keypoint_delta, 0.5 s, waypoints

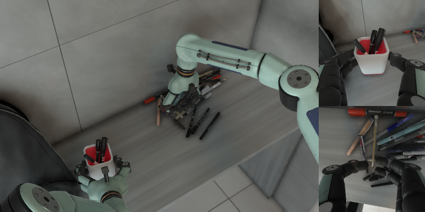R 71 1059 884, -8 99 -6, 82 10 56, 16, tips 0 -20 158, 15 18 160, -15 19 160. L -185 1033 631, -29 41 86, 95 0 32, 77, tips 0 51 176, 15 -49 178, -15 -49 178. Camera 1105, 0 76 65, 100 0 0

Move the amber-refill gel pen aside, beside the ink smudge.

R504534500496500497503501503t500500500i500500500m500500500 L500500500486500496514500505t500484498i500512499m500512499
